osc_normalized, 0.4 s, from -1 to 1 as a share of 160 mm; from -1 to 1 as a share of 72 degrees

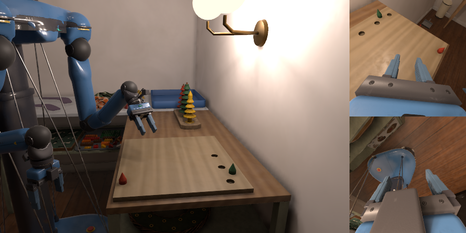R 202 -227 763, 0 0 -100, -8 -100 0, 94. L 479 51 935, 57 -51 -65, -67 -74 -1, 42. Base. Camera 794 -830 1276, -22 93 -29, 97 23 1

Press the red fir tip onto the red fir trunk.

[0.000, 0.000, 0.000, 0.000, 0.000, 0.000, -1.00, -0.065, -0.607, -0.116, 0.001, -0.001, -0.137, 0.11, 0.000, 0.000, 0.000]
